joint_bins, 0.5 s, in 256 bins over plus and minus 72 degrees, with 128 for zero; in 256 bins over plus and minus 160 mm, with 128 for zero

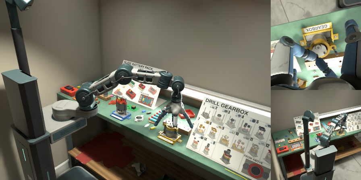R joints 62 -2 50 54 0 76 -94, 395 -589 85, 0 0 -100, 83 56 0, 5, tips 0 -12 128, 102 0 153, 0 12 128, -104 0 153. Torso joints 577. Base. Camera -574 -1098 791, 70 58 -41, 64 -77 1

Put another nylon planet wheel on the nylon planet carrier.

128 128 129 129 128 126 128 0 128 128 128 128 128 128 128 128 128 128 128 128 128 128 128 128
